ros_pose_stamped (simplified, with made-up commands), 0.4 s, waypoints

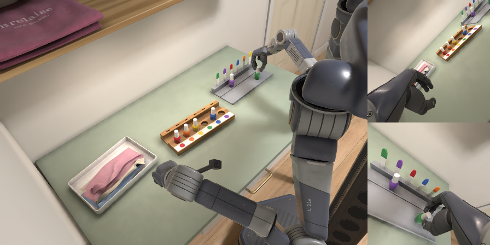R 435 -468 72, 1 0 -100, 94 -35 0, 17, tips 15 30 124, 24 61 126, 6 63 125, -10 40 66, -21 39 60. L 393 348 158, 8 -4 -100, -86 50 -9, 21, tips 15 -28 124, 23 -65 125, 6 -65 125, -10 -40 66, -21 -39 59. Base. Camera 64 702 895, 43 -57 -70, -84 -53 -8
right_pose: {position: {x: 0.4350, y: -0.4679, z: 0.0725}, orientation: {x: 0.820, y: 0.572, z: 0.003, w: 0.000}}
right_gripper: {position: 0.0171}
right_thumb: {thumb_x: 0.0152, thumb_y: 0.0299, thumb_z: 0.1245}
right_index: {index_x: 0.0235, index_y: 0.0611, index_z: 0.1259}
right_middle: {middle_x: 0.0062, middle_y: 0.0628, middle_z: 0.1252}
right_ring: {ring_x: -0.0098, ring_y: 0.0398, ring_z: 0.0658}
right_little: {little_x: -0.0214, little_y: 0.0389, little_z: 0.0596}
left_pose: {position: {x: 0.3934, y: 0.3479, z: 0.1579}, orientation: {x: -0.500, y: 0.865, z: -0.036, w: 0.024}}
left_gripper: {position: 0.0214}
left_thumb: {thumb_x: 0.0148, thumb_y: -0.0284, thumb_z: 0.1239}
left_index: {index_x: 0.0235, index_y: -0.0647, index_z: 0.1252}
left_middle: {middle_x: 0.0062, middle_y: -0.0648, middle_z: 0.1251}
left_ring: {ring_x: -0.0098, ring_y: -0.0400, ring_z: 0.0661}
left_little: {little_x: -0.0215, little_y: -0.0391, little_z: 0.0594}
base: {forward: 0.0000, left: 0.0000, turn_left: 0.000}

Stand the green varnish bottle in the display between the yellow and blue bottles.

right_pose: {position: {x: 0.4352, y: -0.4671, z: 0.0726}, orientation: {x: 0.818, y: 0.576, z: 0.003, w: 0.000}}
right_gripper: {position: 0.0000}
right_thumb: {thumb_x: 0.0152, thumb_y: 0.0315, thumb_z: 0.1244}
right_index: {index_x: 0.0238, index_y: 0.0572, index_z: 0.1253}
right_middle: {middle_x: 0.0062, middle_y: 0.0548, middle_z: 0.1253}
right_ring: {ring_x: -0.0099, ring_y: 0.0397, ring_z: 0.0657}
right_little: {little_x: -0.0212, little_y: 0.0389, little_z: 0.0592}
left_pose: {position: {x: 0.3934, y: 0.3483, z: 0.1578}, orientation: {x: -0.500, y: 0.865, z: -0.039, w: 0.023}}
left_gripper: {position: 0.0215}
left_thumb: {thumb_x: 0.0146, thumb_y: -0.0284, thumb_z: 0.1243}
left_index: {index_x: 0.0236, index_y: -0.0655, index_z: 0.1251}
left_middle: {middle_x: 0.0062, middle_y: -0.0654, middle_z: 0.1250}
left_ring: {ring_x: -0.0098, ring_y: -0.0399, ring_z: 0.0662}
left_little: {little_x: -0.0209, little_y: -0.0394, little_z: 0.0587}
base: {forward: -0.0001, left: -0.0004, turn_left: 0.000}
